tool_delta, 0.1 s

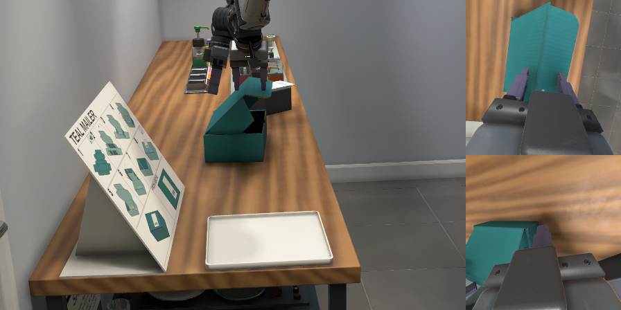R -81 486 2054, -24 92 -30, -2 30 95, 0. L 25 421 1830, 0 90 44, 100 3 -7, 58. Base. Camera 607, -2 32 95, 100 5 0

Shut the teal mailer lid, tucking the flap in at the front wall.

R514470532508472504500 L499498501501500500499 B500500500
